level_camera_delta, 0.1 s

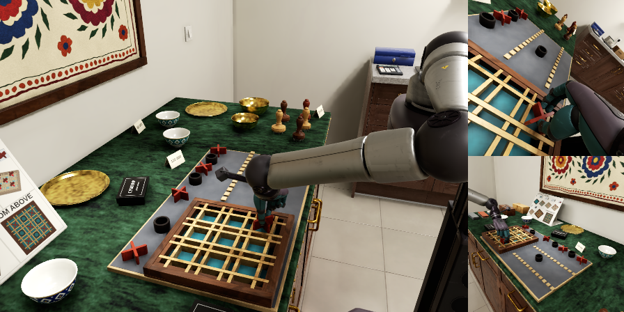R 75 571 761, -2 100 4, 29 -3 96, 18, tips 15 31 124, 23 65 125, 6 64 125, -10 43 56, -22 42 51. Base. Camera 643, 0 46 89, 100 1 0

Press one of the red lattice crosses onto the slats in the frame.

R500513500500500500485t501518494i499493498m499492497r500500500l501499501 B500500500
